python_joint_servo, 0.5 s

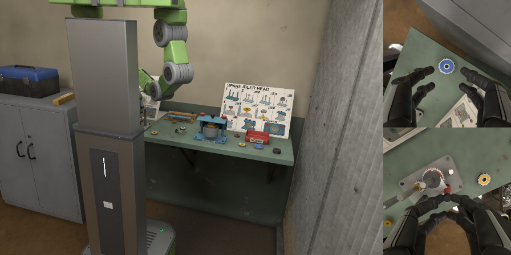R joints -53 -23 63 66 129 136 -62, 303 100 107, -1 -2 -100, -43 -90 2, 10, tips 18 -12 146, 18 13 146, -18 6 143, -18 -6 143. L joints 41 -17 56 65 132 131 -58, 378 452 90, 0 0 -100, 87 50 0, 50, tips 18 33 146, 18 -33 146, -18 -32 146, -18 33 146. Torso joints 805. Base. Camera -1030 -613 626, 89 25 -37, 28 -96 4
right.servo_j([-0.932, -0.395, 1.091, 1.150, 2.246, 2.371, -1.088])
right.gripper.move(0.010)
right.move_thumb(0.018, -0.012, 0.146)
right.move_index(0.018, 0.013, 0.146)
right.move_middle(-0.018, 0.006, 0.143)
right.move_ring(-0.018, -0.006, 0.143)
left.servo_j([0.707, -0.294, 0.973, 1.141, 2.306, 2.290, -1.018])
left.gripper.move(0.050)
left.move_thumb(0.018, 0.033, 0.146)
left.move_index(0.018, -0.033, 0.146)
left.move_middle(-0.018, -0.032, 0.146)
left.move_ring(-0.018, 0.033, 0.146)
torso.move(0.805)
base.move(0.000, 0.000, 0.000)

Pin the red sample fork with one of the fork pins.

right.servo_j([-0.932, -0.388, 1.068, 1.155, 2.262, 2.347, -1.072])
right.gripper.move(0.000)
right.move_thumb(0.018, -0.001, 0.141)
right.move_index(0.018, -0.004, 0.139)
right.move_middle(-0.018, -0.002, 0.139)
right.move_ring(-0.018, 0.001, 0.139)
left.move_middle(-0.018, -0.033, 0.146)
